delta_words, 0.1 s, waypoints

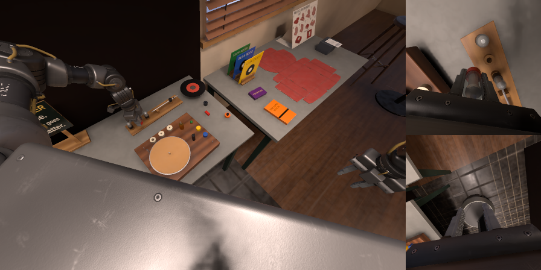R 490 501 115, -1 100 0, 50 0 -86, 39. L -352 672 465, 0 100 0, -6 0 100, 30. Base. Camera 753, 0 87 49, 100 0 0

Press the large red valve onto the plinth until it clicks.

R right 1 near 1 L right 22 up 11 near 35 cw 7 close 29 B500500499
